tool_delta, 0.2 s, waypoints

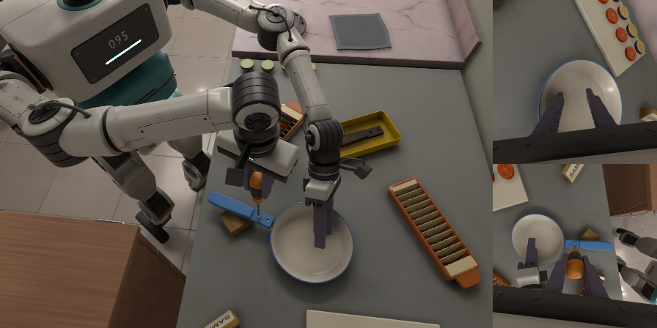R -3 580 282, -1 100 0, -87 -1 49, 28. L 153 764 238, 5 81 -58, -45 -50 -74, 48. Base. Camera 798, -4 86 50, 100 4 0

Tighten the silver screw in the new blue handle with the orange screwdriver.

R499499500500500445472 L496495507502498499501 B500500500
